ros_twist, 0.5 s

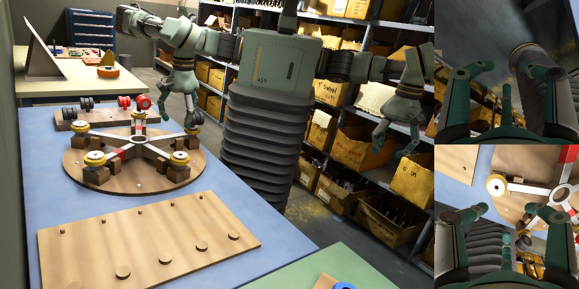R 427 -226 201, -6 2 -100, -71 -70 3, 72, tips 0 -44 146, 38 22 147, -38 22 146. L 364 357 220, 0 0 -100, 61 -79 0, 52, tips 0 34 147, 29 -17 147, -30 -17 147. Base. Camera 1223 77 523, -88 -20 -42, -28 95 12

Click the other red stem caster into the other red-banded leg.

right_twist: {linear: {x: -0.127, y: -0.204, z: 0.001}, angular: {x: -0.01, y: -0.02, z: 0.23}}
right_gripper: {position: 0.073}
right_thumb: {thumb_x: 0.000, thumb_y: 0.000, thumb_z: 0.000}
right_index: {index_x: 0.000, index_y: 0.000, index_z: 0.000}
right_middle: {middle_x: 0.000, middle_y: 0.000, middle_z: 0.000}
left_twist: {linear: {x: 0.000, y: -0.001, z: 0.000}, angular: {x: 0.00, y: 0.00, z: 0.00}}
left_gripper: {position: 0.052}
left_thumb: {thumb_x: 0.000, thumb_y: 0.000, thumb_z: 0.000}
left_index: {index_x: 0.000, index_y: 0.000, index_z: 0.000}
left_middle: {middle_x: 0.000, middle_y: 0.000, middle_z: 0.000}
cmd_vel: {linear: {x: 0.000, y: 0.000}, angular: {z: 0.000}}
